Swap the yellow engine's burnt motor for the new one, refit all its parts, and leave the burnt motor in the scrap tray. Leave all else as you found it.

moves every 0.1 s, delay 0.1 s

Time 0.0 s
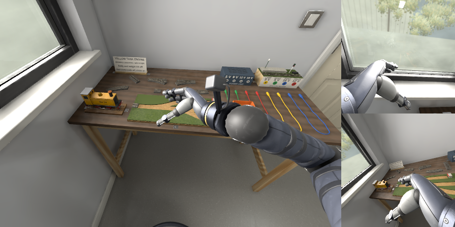C546 R501569328414549513512495599096t515488623i521606624m504606625r487607622l472604602e609589295 L394537312470566569595525517096t515512623i521394624m504394625r487393622l472396602e387502220

hold
R500497500 L500497500
R500490500e500491500 L500490500e500491500
R500482500e500482500 L500482500e500482500
R500477500e500477501 L500477499e500478500
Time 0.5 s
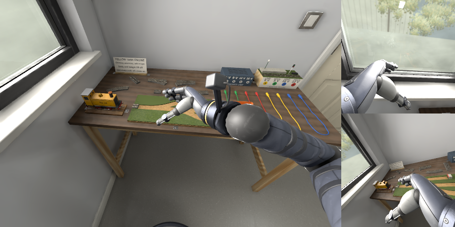C546 R501569328414549513512495599096t515488623i521606624m504606625r487607622l472604602e609590295 L394536312470566569595525517096t515512623i521394624m504394625r487393622l472396602e387503219

R500475499e499477502 L501475499e501478499
R500476500e499478501 L501477500e501479499
R500481500e501481499 L500481500e500480500
R500488500e502484496 L499487500e498482502
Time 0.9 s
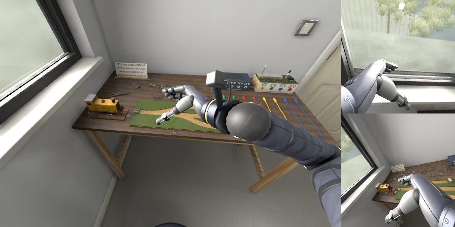C546 R501568328414549513512495599096t515488623i521606624m504606625r487607622l472604602e609589296 L394535312470565569595525517096t515512623i521394624m504394625r487393622l472396602e387502219

L500495500
hold
hold
hold
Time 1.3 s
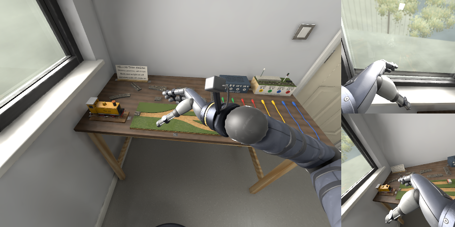C546 R501570328414549513512495599096t515488623i521606624m504606625r487607622l472604602e609589295 L394537312470566569595525517096t515512623i521394624m504394625r487393622l472396602e387502220

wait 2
R501499500 Lr500504501
Li501500500m501500500r500524499l501512505
Li502500500m502500500r501558481l504543504
Lr502560455l507563481
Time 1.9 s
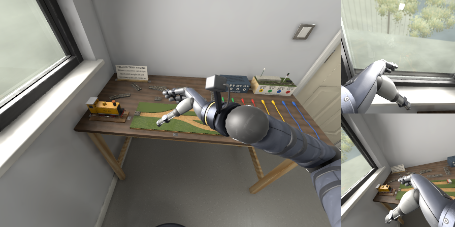C546 R501569328414549513512495599096t515488623i521606624m504606625r487607622l472604602e609589295 L394537312470566569595525517096t515512623i521394624m504394625r487400622l472398603e387502220

L500500500i502500500r503539449l506551456
Lr502512464l503524457
Lr501501485l500502474
Lr500500495l500499494
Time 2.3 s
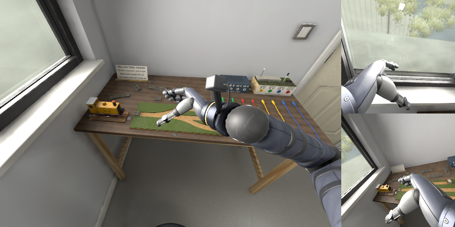C546 R501569328414549513512495599096t515488623i521606624m504606625r487607622l472604602e609589295 L394537312470565569595525517096t515512623i524395624m506394625r490460572l479463569e387502220

R503501501500501500500t500505501i500495501m500494500r500494500l500496502 Ll501500498
R512504506499504500500t500512501i500488501m500488500r500488500l500491505 Ll501500498
R523508512499508499500t500508501i500491501m500488500r500488500l500492504 Lr500500499
R535511517499512499500t500506500m500495500r500495500l500494503
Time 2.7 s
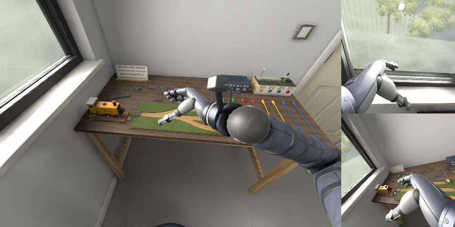C546 R503570329414549515515495599092t515493624i521600626m504601625r488601622l472600604e611589293 L394537312470566569595525517096t515512623i524395624m506394625r490460567l479462561e387502220

R542514519498514499500t500502500r500497500
R544515519498514499500t500514501i500493501m500497500e525494473
R544515518498515498500t500503500i500497500m500497500e524492475
R544514517498515498500t500513501i500494501m500496500
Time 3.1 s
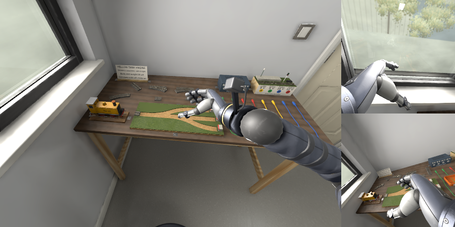C546 R521576338420551531534497594079t515501625i521594626m504595625r488594622l472595607e621588283 L394537312470566569595525517096t515512623i524395624m506394625r490460566l479461560e386502220

R544515515497515499500t500495499i500501499m500499500
R546515512497515499500
R546516510498515498500t500493499m500501500
R546515508498516498500e516487477
